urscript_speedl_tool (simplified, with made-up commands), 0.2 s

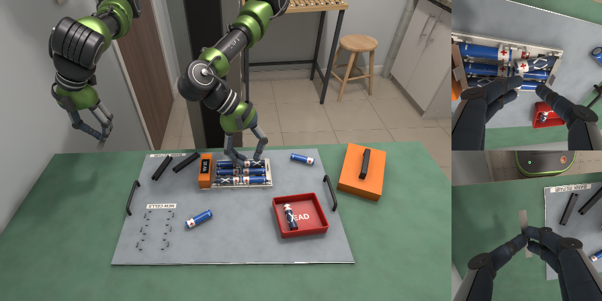R -348 424 518, 9 100 0, 100 -9 -2, 0, tips 0 -8 145, 12 6 146, -12 7 146. L 27 503 487, 18 95 -25, 98 -16 10, 21, tips 0 21 146, 12 -14 145, -12 -20 146. Base. Camera 574, -4 70 72, 100 6 0

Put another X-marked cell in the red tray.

right: speedl(in_tool([0.001, 0.002, -0.001, 0.00, 0.00, 0.00]), a=5)
right: rq_move(255)
right: set_thumb([0.000, 0.000, 0.000])
right: set_index([0.000, 0.000, 0.000])
right: set_middle([0.000, 0.000, 0.000])
left: speedl(in_tool([0.008, 0.014, -0.013, 0.15, -0.01, -0.86]), a=5)
left: rq_move(210)
left: set_thumb([0.000, 0.000, 0.000])
left: set_index([0.000, -0.020, 0.009])
left: set_middle([0.000, 0.000, 0.000])
set_base([0.000, 0.000, 0.00])
